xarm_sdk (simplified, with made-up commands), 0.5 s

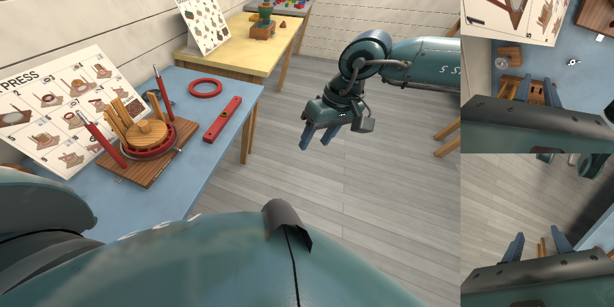R 447 -120 899, 0 1 -100, -49 87 1, 54. L 201 682 920, 0 0 -100, -14 -99 0, 26. Base. Head 14 51. Camera 103 19 1220, 61 16 -77, 25 -97 0
right.set_servo_cartesian([447.4, -119.7, 898.8, 179.7, 0.1, -150.8])
right.set_gripper_position(419)
left.set_servo_cartesian([200.7, 681.7, 919.7, 179.8, 0.1, -8.1])
left.set_gripper_position(200)
base.move(0.0, 0.0, 0.0)
head.move(14.2, 50.7)

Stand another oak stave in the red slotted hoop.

right.set_servo_cartesian([447.4, -119.6, 898.8, 179.7, 0.1, -150.8])
left.set_servo_cartesian([84.3, 756.4, 908.2, 179.9, 0.3, -7.2])
base.move(-0.1, 0.0, 0.0)
